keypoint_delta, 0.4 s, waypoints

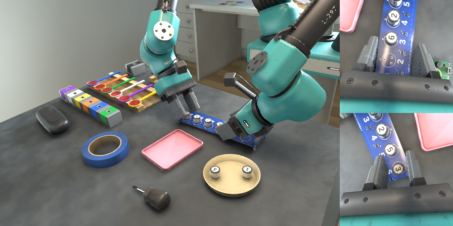R 2 395 649, 37 76 -53, -82 -1 -58, 34. L 104 407 577, -59 64 49, 65 1 76, 59. Camera 433, -6 52 85, 99 11 0

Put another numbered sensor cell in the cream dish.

R500499500480500485521501514 L500509500493500492507500508
